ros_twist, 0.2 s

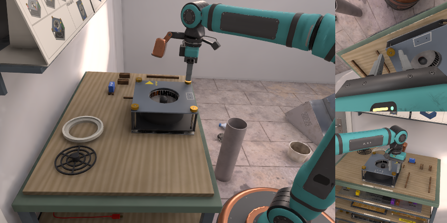R 489 -292 148, 0 1 -100, 4 100 1, 41. Camera 529 585 560, 3 -83 -56, -99 -8 7

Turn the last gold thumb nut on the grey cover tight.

twist: {linear: {x: 0.001, y: -0.002, z: -0.005}, angular: {x: 0.00, y: 0.00, z: 0.00}}
gripper: {position: 0.042}
